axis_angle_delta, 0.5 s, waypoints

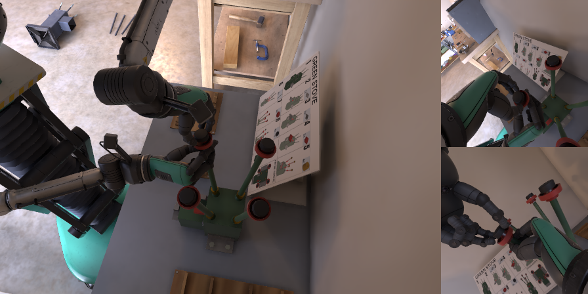R 454 223 343, 29 96 -2, 94 -28 17, 0, tips 17 46 122, 25 53 126, 5 41 118, -10 43 56, -22 42 51. L 436 208 400, 18 -7 -98, 8 -99 9, 31, tips 15 -24 124, 24 -70 125, 6 -70 125, -10 -40 66, -22 -40 59. Base. Camera 633 -29 883, -26 42 -87, 84 55 2

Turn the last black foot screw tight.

right position: -0.1 -1.0 0.0; rotation: -0.03 -0.83 -0.56 0.5; gripper: 0.0; thumb: 0.4 3.3 -2.1; index: -0.9 -2.5 -1.2; middle: 0.0 -0.5 -0.4; ring: 0.0 0.1 -0.1; little: 0.0 0.0 0.0
left position: 0.1 -0.3 0.2; rotation: 0.19 -0.07 -0.98 13.0; gripper: 0.8; thumb: 0.1 -1.3 -0.3; index: -0.1 0.8 -0.1; middle: 0.0 0.8 -0.2; ring: 0.0 0.0 0.0; little: 0.1 0.1 0.0
base: 0.0 0.0 0.0
